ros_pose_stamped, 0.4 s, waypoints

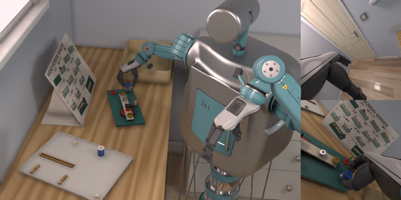R -15 -672 66, -1 0 -100, 74 -67 -1, 34, tips 15 22 125, 23 71 125, 6 71 126. L 426 267 503, 0 0 -100, -100 0 0, 96, tips 15 12 123, 21 -106 124, 4 -106 125. Base. Camera 1133 766 1188, -56 -62 -55, -76 65 5
right_pose: {position: {x: -0.0148, y: -0.6720, z: 0.0657}, orientation: {x: -0.914, y: -0.407, z: 0.003, w: 0.002}}
right_gripper: {position: 0.0338}
right_thumb: {thumb_x: 0.0150, thumb_y: 0.0221, thumb_z: 0.1247}
right_index: {index_x: 0.0235, index_y: 0.0708, index_z: 0.1254}
right_middle: {middle_x: 0.0062, middle_y: 0.0710, middle_z: 0.1257}
left_pose: {position: {x: 0.4256, y: 0.2668, z: 0.5034}, orientation: {x: 0.707, y: -0.707, z: 0.000, w: 0.001}}
left_gripper: {position: 0.0960}
left_thumb: {thumb_x: 0.0152, thumb_y: 0.0120, thumb_z: 0.1231}
left_index: {index_x: 0.0212, index_y: -0.1057, index_z: 0.1242}
left_middle: {middle_x: 0.0041, middle_y: -0.1062, middle_z: 0.1253}
base: {forward: 0.0000, left: 0.0000, turn_left: 0.000}

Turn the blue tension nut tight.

right_pose: {position: {x: -0.0146, y: -0.6736, z: 0.0663}, orientation: {x: -0.649, y: -0.761, z: -0.002, w: -0.003}}
right_gripper: {position: 0.0225}
right_thumb: {thumb_x: 0.0150, thumb_y: 0.0292, thumb_z: 0.1247}
right_index: {index_x: 0.0235, index_y: 0.0658, index_z: 0.1254}
right_middle: {middle_x: 0.0061, middle_y: 0.0650, middle_z: 0.1257}
left_pose: {position: {x: 0.4257, y: 0.2665, z: 0.5037}, orientation: {x: 0.707, y: -0.707, z: 0.000, w: 0.001}}
